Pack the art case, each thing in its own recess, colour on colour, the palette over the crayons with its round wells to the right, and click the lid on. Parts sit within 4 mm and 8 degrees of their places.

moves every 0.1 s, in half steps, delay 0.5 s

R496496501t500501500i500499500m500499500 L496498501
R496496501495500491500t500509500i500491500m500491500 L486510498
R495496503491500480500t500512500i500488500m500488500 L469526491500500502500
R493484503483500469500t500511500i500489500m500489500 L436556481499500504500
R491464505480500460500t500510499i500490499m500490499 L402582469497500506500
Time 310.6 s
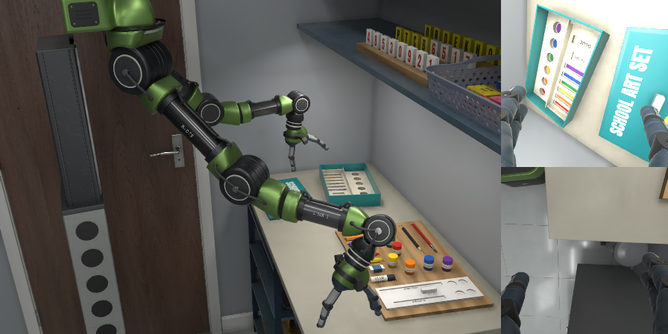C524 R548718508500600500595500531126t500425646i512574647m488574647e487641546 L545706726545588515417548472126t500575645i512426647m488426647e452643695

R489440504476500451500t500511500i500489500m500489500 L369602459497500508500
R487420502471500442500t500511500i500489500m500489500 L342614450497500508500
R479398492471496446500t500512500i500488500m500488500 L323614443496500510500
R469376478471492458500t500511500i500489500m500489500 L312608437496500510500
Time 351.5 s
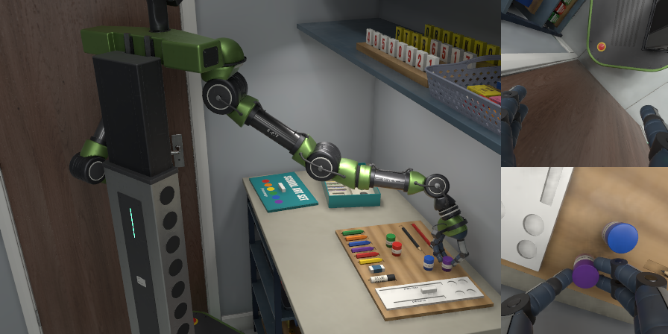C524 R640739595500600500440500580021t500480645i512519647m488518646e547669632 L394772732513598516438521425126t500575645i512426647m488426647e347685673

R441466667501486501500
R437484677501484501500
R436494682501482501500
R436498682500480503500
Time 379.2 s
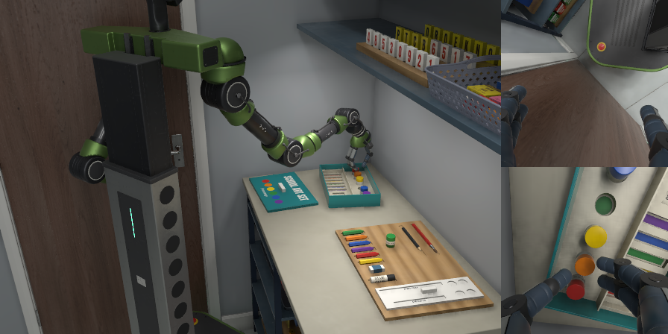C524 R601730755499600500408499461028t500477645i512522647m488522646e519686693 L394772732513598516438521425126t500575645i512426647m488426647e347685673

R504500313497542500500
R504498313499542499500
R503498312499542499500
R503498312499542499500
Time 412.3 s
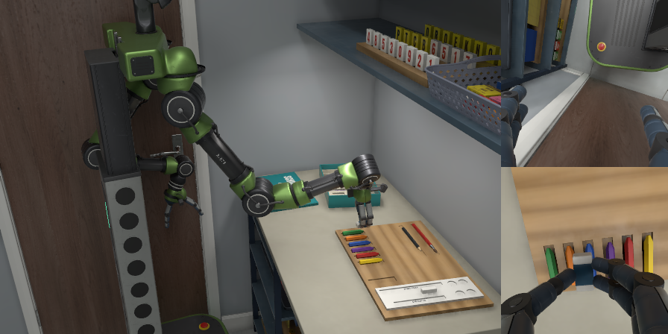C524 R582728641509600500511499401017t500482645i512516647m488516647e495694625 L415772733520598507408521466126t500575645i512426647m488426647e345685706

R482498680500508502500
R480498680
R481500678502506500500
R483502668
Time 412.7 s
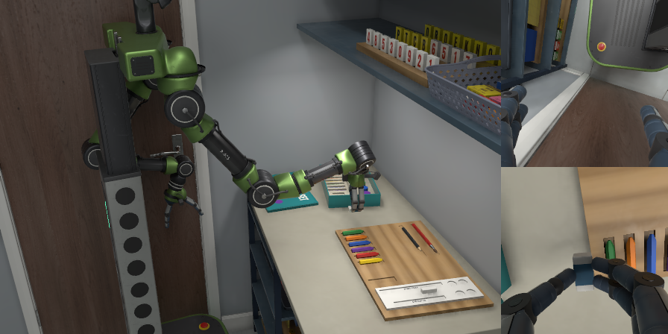C524 R580728669502600500507500400017t500482645i512516647m488516647e497692636 L415772733520598507408521466126t500575645i512426647m488426647e345685706

R484506652502504498500
R487512618
R489516583
R492514547
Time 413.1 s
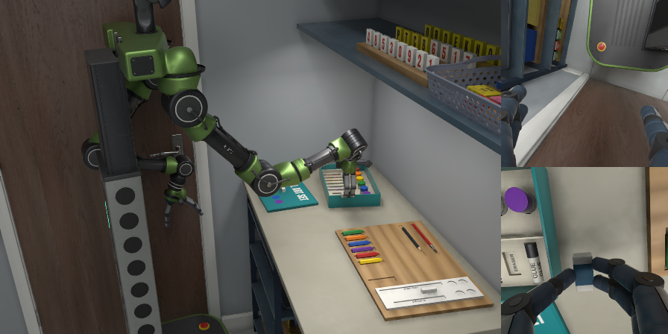C524 R577728696500600499503499400017t500482645i512516647m488516647e499688648 L415772733520598507408521466126t500575645i512426647m488426647e345685706

hold
hold
hold
hold
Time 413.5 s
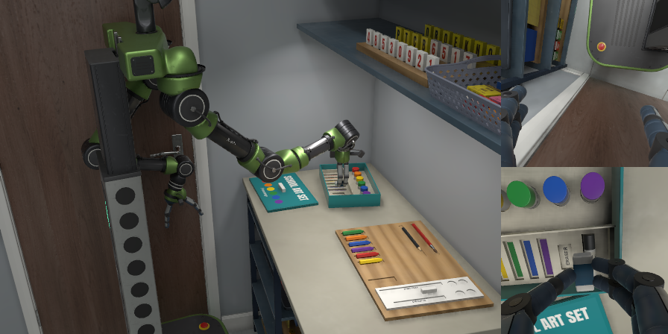C524 R576729720500600500501500400017t500482645i512516647m488516647e501681660 L415772733520598507408521466126t500575645i512426647m488426647e345685706

hold
hold
R501498496
hold
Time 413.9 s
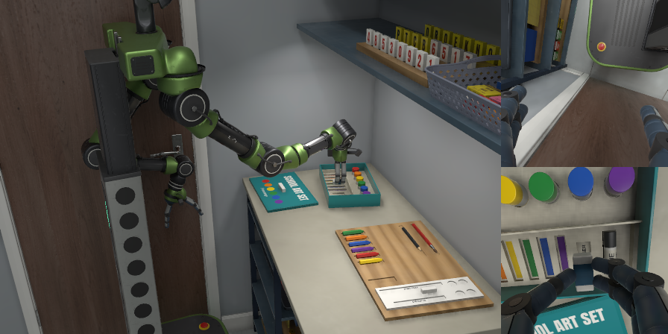C524 R575731726500600500500500400017t500482645i512516647m488516647e502679663 L415772733520598507408521466126t500575645i512426647m488426647e345685706

hold
hold
R498498498i500491497
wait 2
R498504498497500504500
R500510500494500507500
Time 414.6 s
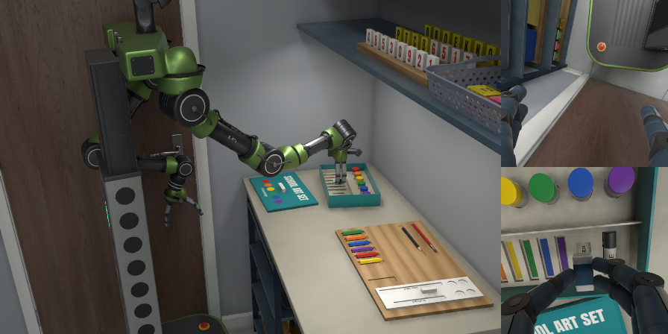C524 R575731726500600500500500400017t500482645i512516647m488516647e502679663 L415772733520598507408521466126t500575645i512426647m488426647e345685706

R502520500489500514500
R504526503486500518500
R502532502483500521500
R502532502483500521500
R500524500486500518500
R496514497
R493508494494500507500
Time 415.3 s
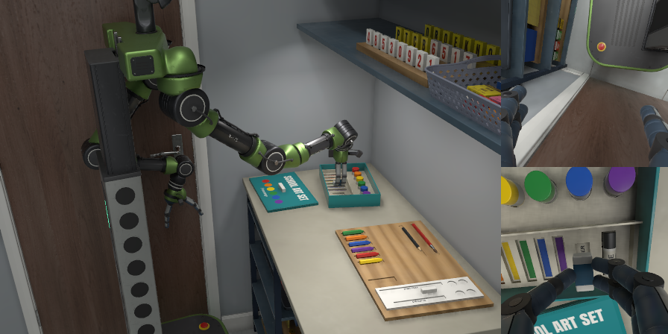C524 R575732726497600498501498400017t500482645i512516647m488516647e504676664 L415772733520598507408521466126t500575645i512426647m488426647e345685706

hold
hold
hold
hold
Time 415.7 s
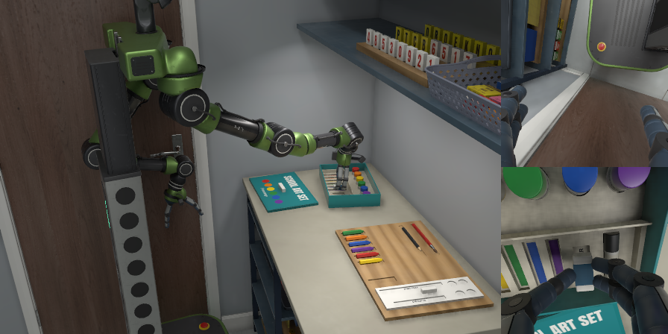C524 R576737727486599489501489401017t500482645i512516647m488516647e512661670 L415772733520598507408521466126t500575645i512426647m488426647e345685706

R496498497
hold
hold
hold
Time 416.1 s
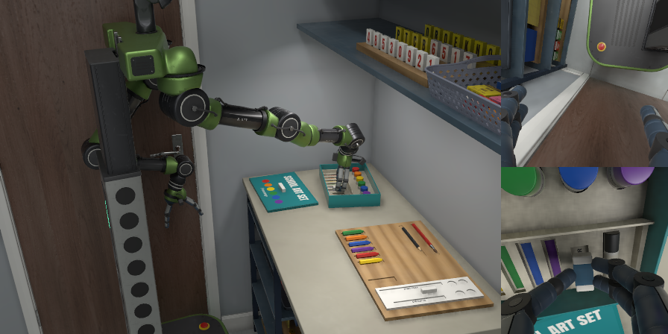C524 R575738726484598487501487401017t500482645i512516647m488516647e516651672 L415772733520598507408521466126t500575645i512426647m488426647e345685706

hold
R500502500505500495500
R498502498509500488500
R495506495516500481500
R491506492519500475500
R491504494519500475500
R493502496517500479500
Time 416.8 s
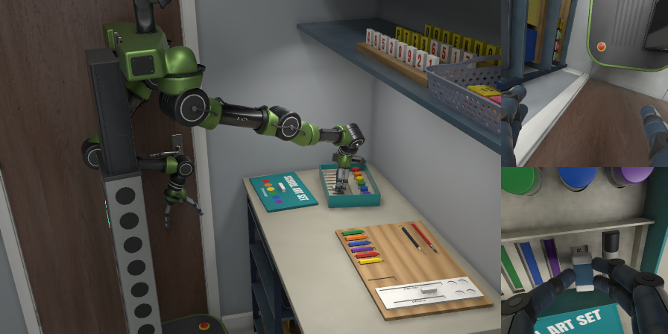C524 R575739726483598487502487401017t500482645i512516647m488516647e517650673 L415772733520598507408521466126t500575645i512426647m488426647e345685706

R495500497
hold
hold
hold
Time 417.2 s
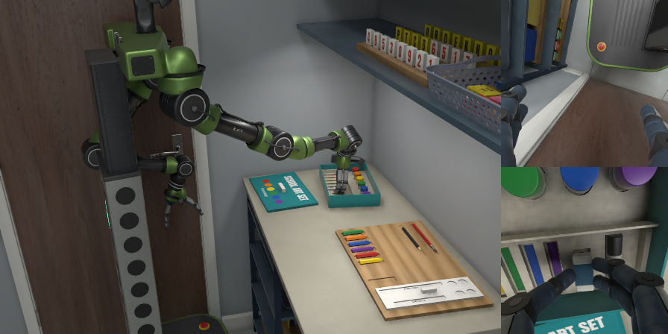C524 R575740726491599493501493400017t500482645i512516647m488516647e508669667 L415772733520598507408521466126t500575645i512426647m488426647e345685706

hold
hold
R500498500497498504500
R500496500494498507500
